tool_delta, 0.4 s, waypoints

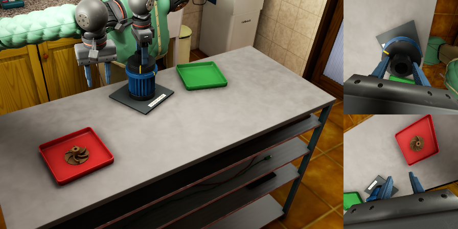R -199 575 880, 0 100 0, -93 0 -37, 44. L -86 628 1134, 0 100 0, -35 0 94, 61. Camera 1658, 3 62 78, 100 -4 0

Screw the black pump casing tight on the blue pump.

R500500500 L500500500500500501475
